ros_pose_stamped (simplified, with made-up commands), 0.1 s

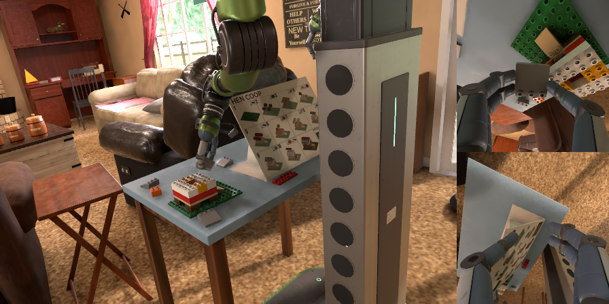R 300 -419 342, 0 0 -100, -86 -50 0, 42, tips 0 -30 145, 12 30 146, -12 29 147. L 304 203 106, 31 11 -95, -55 83 -8, 41, tips 0 28 144, 12 -31 147, -12 -30 146. Base. Camera -513 735 462, 75 -58 -33, -64 -76 -13
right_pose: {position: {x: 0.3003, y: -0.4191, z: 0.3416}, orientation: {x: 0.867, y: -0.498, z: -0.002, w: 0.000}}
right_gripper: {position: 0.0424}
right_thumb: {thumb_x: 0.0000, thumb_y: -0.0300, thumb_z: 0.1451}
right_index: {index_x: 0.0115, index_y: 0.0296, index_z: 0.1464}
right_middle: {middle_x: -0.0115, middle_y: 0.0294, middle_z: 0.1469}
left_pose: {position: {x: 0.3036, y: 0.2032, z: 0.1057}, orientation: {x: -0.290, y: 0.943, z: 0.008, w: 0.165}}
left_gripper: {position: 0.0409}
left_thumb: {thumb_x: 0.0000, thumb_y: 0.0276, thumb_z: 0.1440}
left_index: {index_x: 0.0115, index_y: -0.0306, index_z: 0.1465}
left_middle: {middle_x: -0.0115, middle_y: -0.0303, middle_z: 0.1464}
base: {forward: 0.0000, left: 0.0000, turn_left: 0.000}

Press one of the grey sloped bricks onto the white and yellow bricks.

right_pose: {position: {x: 0.3005, y: -0.4192, z: 0.3415}, orientation: {x: 0.867, y: -0.498, z: -0.002, w: 0.000}}
right_gripper: {position: 0.0426}
right_thumb: {thumb_x: 0.0000, thumb_y: -0.0298, thumb_z: 0.1450}
right_index: {index_x: 0.0115, index_y: 0.0291, index_z: 0.1471}
right_middle: {middle_x: -0.0115, middle_y: 0.0293, middle_z: 0.1470}
left_pose: {position: {x: 0.3022, y: 0.2080, z: 0.1058}, orientation: {x: -0.339, y: 0.926, z: 0.002, w: 0.164}}
left_gripper: {position: 0.0261}
left_thumb: {thumb_x: 0.0000, thumb_y: -0.0025, thumb_z: 0.1320}
left_index: {index_x: 0.0115, index_y: -0.0016, index_z: 0.1366}
left_middle: {middle_x: -0.0115, middle_y: -0.0012, middle_z: 0.1369}
